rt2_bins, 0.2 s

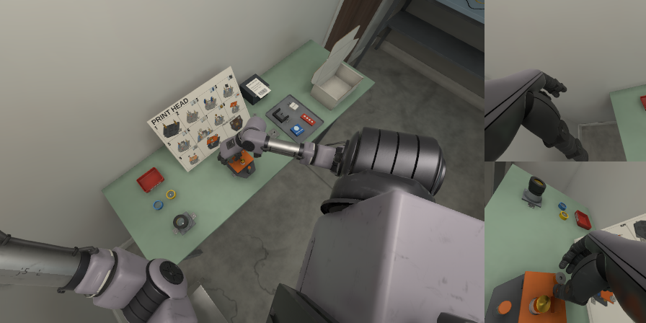R 365 -344 940, 0 -1 -100, 78 62 -1, 28, tips 15 25 124, 22 68 125, 5 68 126, -11 40 66, -27 38 60. L 606 140 1349, 0 0 -100, -100 0 0, 96, tips 15 12 123, 26 -105 124, 5 -106 125, -16 -106 122, -40 -102 103. Base. Head -66 68. Camera 183 -52 1764, 15 -34 -93, -92 -40 0

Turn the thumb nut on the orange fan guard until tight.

0 128 128 128 127 129 205 180 128 128 128 128 128 128 128 128 128 128 128 128 128 128 128 128 128 128 128 128 128 0 128 128 128 128 128 128 128 128 128 128 128 128 128 128 128 128 128 128 128 128
